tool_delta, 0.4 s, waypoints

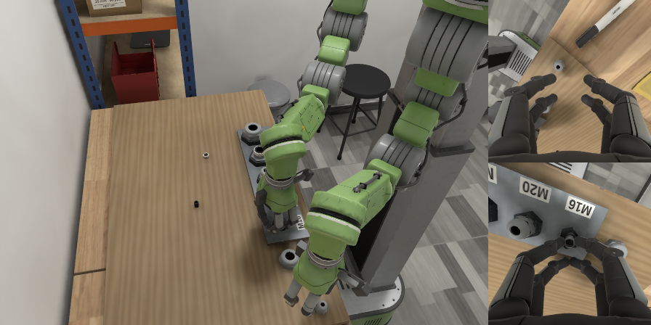R 80 778 553, 0 100 1, 52 0 -85, 12, tips 18 -14 147, 18 14 146, -18 6 144, -18 -8 144. L 138 736 352, -1 100 1, -65 0 -76, 41, tips 19 29 146, 18 -28 146, -18 -28 146, -18 28 146. Base. Camera 832, 1 72 69, 100 -1 0

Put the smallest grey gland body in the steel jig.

R500500501500500500504t500498500i500502500m500502500r500498500 L500500500500500500499t500500500i500500500m500501500r500500500 B500500500
